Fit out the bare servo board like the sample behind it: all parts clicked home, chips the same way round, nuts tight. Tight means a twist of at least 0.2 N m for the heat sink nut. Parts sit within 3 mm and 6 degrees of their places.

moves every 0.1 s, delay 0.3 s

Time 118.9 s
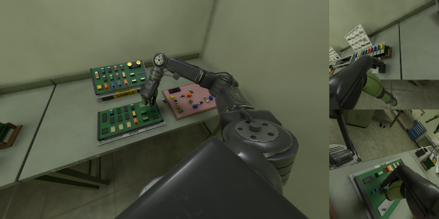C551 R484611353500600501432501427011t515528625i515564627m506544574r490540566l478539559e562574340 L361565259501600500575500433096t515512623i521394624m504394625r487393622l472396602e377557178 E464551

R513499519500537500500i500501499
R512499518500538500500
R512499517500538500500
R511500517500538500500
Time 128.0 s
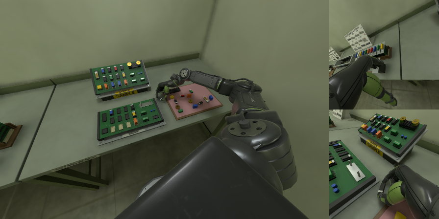C551 R493629381464583458424500565015t515527624i516570625m507545565r490543558l478541552e579576332 L361565259501600500575500433096t515512623i521394624m504394625r487393622l472396602e377557178 E464551

Rm500500502
Rt500503499i500497499
Rt500501500i500499500m500500499r500501500l500501500
Rt500499500i500501500r500501499l500501499
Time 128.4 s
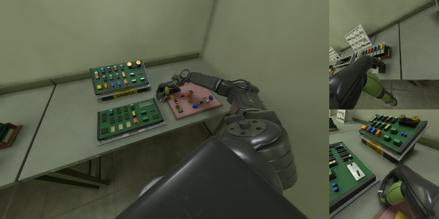C551 R493629381464583457424500565016t514526624i515570625m506545565r490542558l478541553e579577332 L361564259501600500575500433096t515512623i521394624m504394625r487393622l472396602e377557178 E464551

Rt500497500i500503500
Rt500495500i500505500
Rt500493500i500506500m500499504r500498503l501498503
Ri500503500m500499507r500498504l500499503
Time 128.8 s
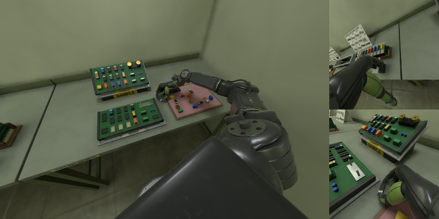C551 R492629381464583457424500565018t514525624i515571625m506545565r490543558l478542552e579577332 L361565259501600500575500433096t515512623i521394624m504394625r487393622l472396602e377557178 E464551

Rt501497500m500499507r500500504l501498503
Rm500500505r500500504l501498503
Rm500500503l501498503
Rl500500502
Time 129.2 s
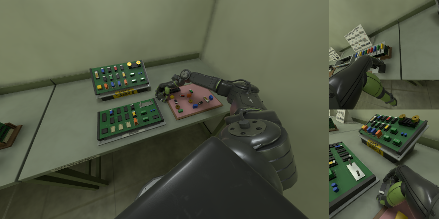C551 R492630381464583457424500565026t514518624i515576625m506543570r490541561l478540555e579577332 L361565259501600500575500433096t515512623i521394624m504394625r487393622l472396602e377557178 E464551

Rr500500502l500500501
R501498499l500500501
R501497499m500500501l500500501
R500496499r500499501
R500495499l500501501
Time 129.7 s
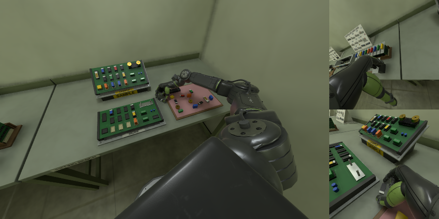C551 R493629381464583457424500565027t515518624i515576625m506543574r490541565l479538558e579577332 L361565259501600500575500433096t515512623i521394624m504394625r487393622l472396602e377557178 E464551

R501493499
R501489500
R500486500
R500489499503500497500
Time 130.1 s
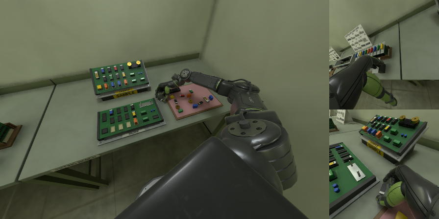C551 R493628381464583457424500565027t515518624i515576625m506543574r490540566l479539559e579576332 L361565259501600500575500433096t515512623i521394624m504394625r487393622l472396602e377557178 E464551

R500493498506500495500
R499495497510500492500
R498495497513500489500
R498496496515500487500
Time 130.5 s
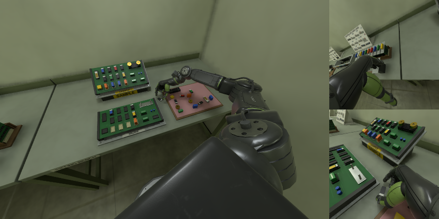C551 R493624381467586461424500565027t515518624i515576625m506543574r490540566l479539560e580573332 L361565259501600500575500433096t515512623i521394624m504394625r487393622l472396602e377557178 E464551

R498496496516500486500
R498495496515500487500
R498495497514500488500t500501500i500499500
R499497497512499490500
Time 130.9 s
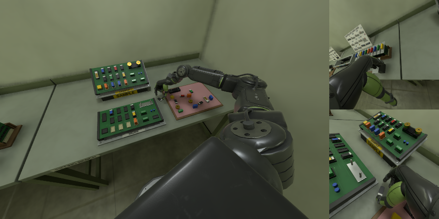C551 R492623381482596478424500565027t515518624i515576625m506543574r490540566l479539560e582569333 L361565259501600500575500433096t515512623i521394624m504394625r487393622l472396602e377557178 E464551

R500497498508499493500
R501498499504500496500
hold
R500499499
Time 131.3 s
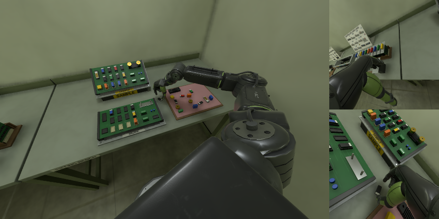C551 R492622381499600498424501564026t515518624i515575625m506543574r490540566l479539560e580568334 L361565259501600500575500433096t515512623i521394624m504394625r487393622l472396602e377557178 E464551

hold
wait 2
R501507501
R501515503
R500518502t500505500i501495500m500500499r500500499l500500499
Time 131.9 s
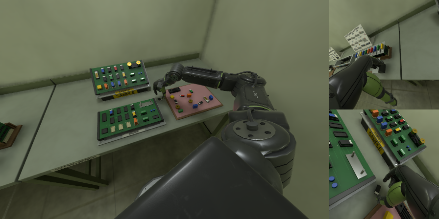C551 R492621381501600499424501565026t515519624i515575625m506543574r490540566l479539560e580568334 L361565259501600500575500433096t515512623i521394624m504394625r487393622l472396602e377557178 E464551

R500517500t500504500i500496500m500501500r499500500l501500500
R501511499t500504500i500496500
R501504499t500504500i500496500l500500501
R501501499i500496500
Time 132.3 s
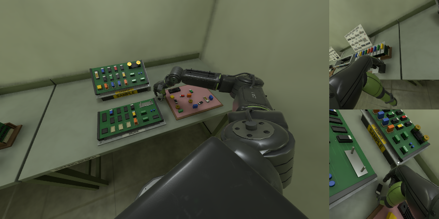C551 R492628382501600499424501565022t515521624i515573625m506543574r490540566l479539559e579571334 L361565259501600500575500433096t515512623i521394624m504394625r487393622l472396602e377557178 E464551

Rt500504500i500496500
Rt500504500i500495500
Rt500502499i500497499
R502500499t500506498i501493498m500500498r500501498l501500498
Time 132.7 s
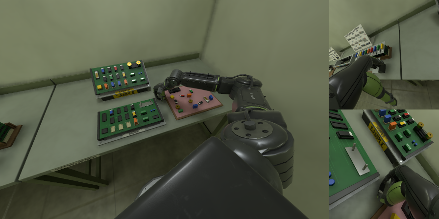C551 R492630382500600499424501565017t515525624i515570625m506544574r490540566l478539560e579571334 L361565259501600500575500433096t515512623i521394624m504394625r487393622l472396602e377557178 E464551

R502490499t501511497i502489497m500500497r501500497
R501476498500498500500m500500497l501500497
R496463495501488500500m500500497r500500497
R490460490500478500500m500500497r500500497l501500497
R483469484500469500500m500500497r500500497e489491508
